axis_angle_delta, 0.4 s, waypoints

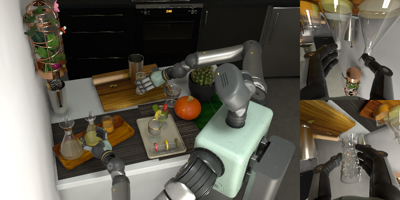R 659 -271 222, 80 26 -54, -24 97 10, 32, tips 0 -26 145, 23 22 146, 0 24 146, -23 22 146. L 675 114 144, 94 -35 -6, 35 94 0, 62, tips 0 41 145, 23 -39 146, 0 -39 146, -23 -39 146. Base. Camera -203 923 1403, 42 -62 -66, -82 -57 2

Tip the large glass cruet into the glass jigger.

right position: -1.2 0.9 -0.2; rotation: -0.85 -0.30 0.43 5.2; gripper: 1.7; thumb: 0.0 1.6 -0.5; index: 0.0 -0.8 -0.3; middle: 0.0 -0.9 -0.2; ring: 0.0 -0.8 -0.2
left position: 0.4 6.4 0.8; rotation: -0.97 0.23 0.00 0.4; gripper: 6.3; thumb: 0.0 0.0 0.0; index: 0.0 0.0 0.0; middle: 0.0 -0.1 0.0; ring: 0.0 0.0 0.0
base: 0.0 0.0 0.0
